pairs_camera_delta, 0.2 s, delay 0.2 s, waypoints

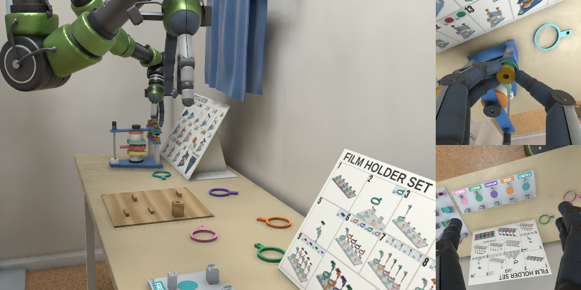R -59 -87 754, -3 97 22, -22 -22 95, 126, tips 0 -75 146, 12 74 147, -12 74 147. L -231 -80 1783, -1 97 26, -8 25 -96, 16, tips 0 16 144, 12 -17 146, -12 -17 146. Base. Camera 481, 3 -98 -22

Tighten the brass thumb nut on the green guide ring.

R: position x=+0 y=+0 z=+0 rotation rx=+0.1 ry=-0.1 rz=-0.6 thumb thumb_x=+0 thumb_y=+0 thumb_z=+0 index index_x=+0 index_y=+0 index_z=+0 middle middle_x=+0 middle_y=+0 middle_z=+0 | L: position x=-3 y=+1 z=+2 rotation rx=-1.8 ry=+54.7 rz=+12.8 grip=-15 thumb thumb_x=+0 thumb_y=-11 thumb_z=-4 index index_x=+0 index_y=+14 index_z=-5 middle middle_x=+0 middle_y=+10 middle_z=-3 | base forward=+0 left=+0 turn_left=+0.0
